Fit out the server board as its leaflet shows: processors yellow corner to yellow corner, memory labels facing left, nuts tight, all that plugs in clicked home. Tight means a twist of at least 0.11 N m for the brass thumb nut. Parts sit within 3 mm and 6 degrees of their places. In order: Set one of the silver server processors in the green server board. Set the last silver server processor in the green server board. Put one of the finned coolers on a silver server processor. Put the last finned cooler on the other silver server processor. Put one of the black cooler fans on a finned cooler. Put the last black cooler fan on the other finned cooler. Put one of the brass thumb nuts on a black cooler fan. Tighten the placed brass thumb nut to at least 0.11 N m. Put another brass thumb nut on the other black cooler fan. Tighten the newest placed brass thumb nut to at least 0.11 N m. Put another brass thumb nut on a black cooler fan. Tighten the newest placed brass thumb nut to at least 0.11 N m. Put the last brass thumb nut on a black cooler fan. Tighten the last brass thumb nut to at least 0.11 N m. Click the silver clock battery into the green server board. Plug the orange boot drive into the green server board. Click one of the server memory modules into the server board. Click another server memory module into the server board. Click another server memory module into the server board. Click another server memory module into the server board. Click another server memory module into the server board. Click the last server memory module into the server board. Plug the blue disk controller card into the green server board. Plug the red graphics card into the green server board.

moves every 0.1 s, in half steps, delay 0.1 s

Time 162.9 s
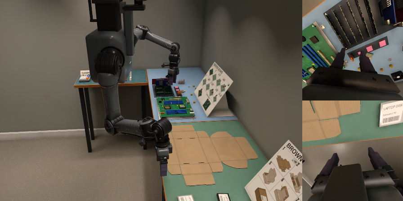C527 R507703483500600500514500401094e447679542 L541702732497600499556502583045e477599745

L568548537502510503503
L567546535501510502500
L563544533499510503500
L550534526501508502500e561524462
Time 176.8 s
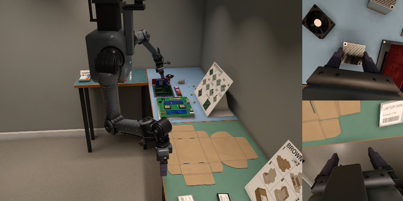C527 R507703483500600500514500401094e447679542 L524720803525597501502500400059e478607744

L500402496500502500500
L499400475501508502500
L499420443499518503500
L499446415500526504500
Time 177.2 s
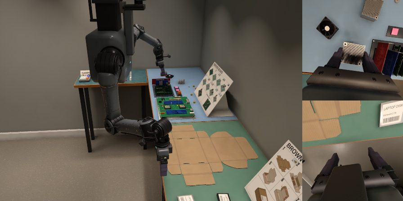C527 R507703483500600500514500401094e447679542 L524702801524597501500501400059e466597747

L500468398500532504500
L502484392500534504500
L502490392500534504500e462492499
L501492391499534503500
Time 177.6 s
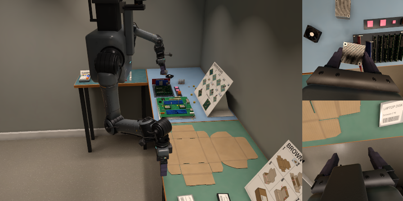C527 R507703483500600500513500401094e447679542 L524694780521598497477502403059e453591747

L501492391499534503500
L501492391499534503500
L501492391499534503500
L501492391498534501500e496502500
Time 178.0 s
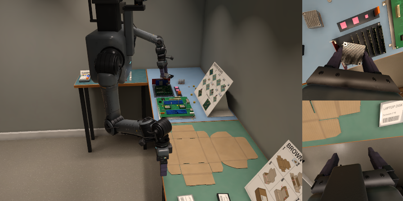C527 R507703482500600500514500401094e447679542 L524693756517598492453501412059e448589747

L502492392498534501500e501506502
L502494392498534501500e513506502
L502494392498534501500
L500492393498534501500
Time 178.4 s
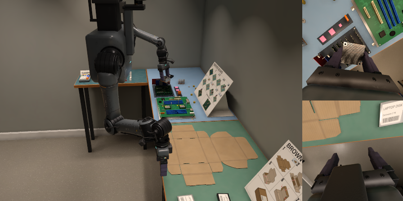C527 R507703482500600500514500401094e447679542 L524691731513598488431500427059e449590747

L499492392497534502500
L499492392496532500500
L502492392497532499500
L502492392497534499500
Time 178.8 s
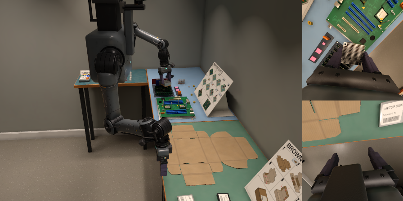C527 R507703483500600500514500401094e447679542 L524690707509598483415499447059e457591747

L501492391496534500500
L500492393495534499500
L502492392496534498500
L501496395496532498500
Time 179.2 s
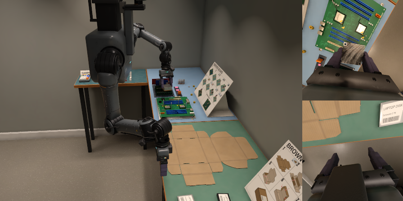C527 R507703483500600500514500401094e447679542 L525688683505598479404499471059e472596746

L502520408495526499500e579524477
L500544433496520498500
L499548463497512499500
L498540489
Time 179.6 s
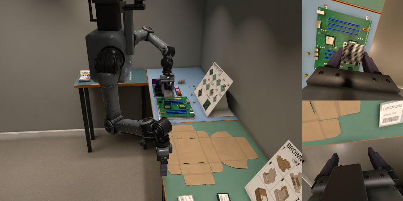C527 R508703482500600499514499401094e447679542 L525693663502597476400500492059e490602741

L501524502
L499512503
L501504502
hold
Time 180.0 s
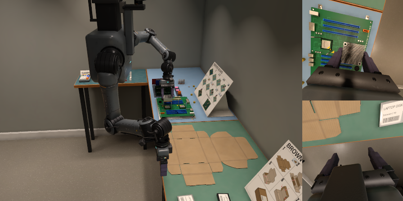C527 R507703483500600500514500401094e447679542 L525699662501597475400499493059e492604740

hold
L500518500
L500538500
L497544499
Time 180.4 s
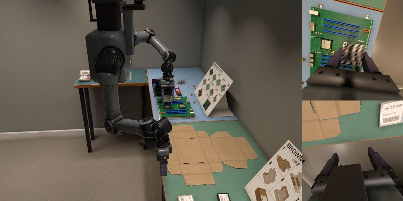C527 R507703483500600500514500401094e447679542 L525701662501597475400499493059e492605739

L500542500
L501540502
L500534500
L500518500
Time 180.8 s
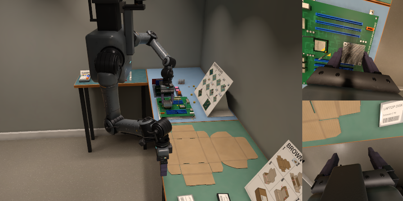C527 R507703483500600500514500401094e447679542 L525711662501597475400499493059e494609738

hold
hold
L501502502498500501511
hold
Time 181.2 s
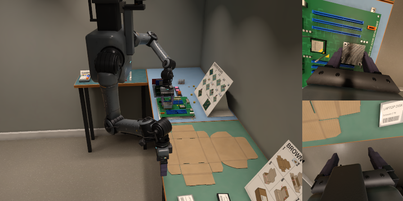C527 R507703483500600500514500401094e447679542 L525713662501597475400499493059e494610737

hold
hold
hold
hold
L499466498
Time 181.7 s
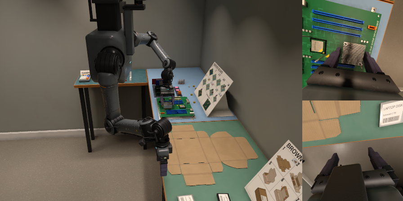C527 R507703483500600500514500401094e447679542 L525714662501597475400499493071e494610737

L498432501
L499416519503496501500
L498418536504492502500
L495442563506486503500
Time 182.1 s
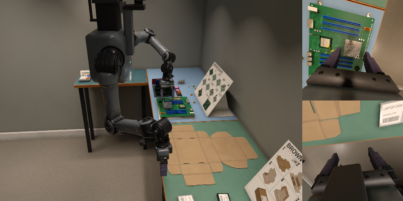C527 R508703483500600500514500401094e447679542 L525699664501597475400499491071e490605740

L493468587507480505500
L493484599509478507500
L493492604510478506500
L493494604512478505500
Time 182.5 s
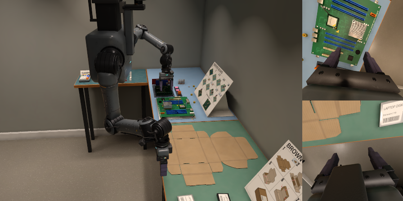C527 R507703483500600500514500401094e447679542 L523692684501598481403497476071e477598745

L493494604510478506500
L493496604509476504500e448488507
L495494603511476503500e454492504
L494494601511478503500e460492503
